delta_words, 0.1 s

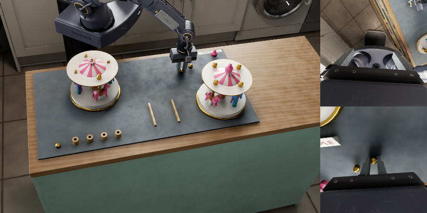R 165 1251 1273, 0 100 0, -97 0 -23, 18. L 70 853 1595, 0 100 0, -43 0 -90, 110. Base. Camera 1276, 4 76 64, 100 -6 0

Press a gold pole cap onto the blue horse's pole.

R left 1 up 8 tipaway 0 close 18 L right 0 tipaway 0 B500500500
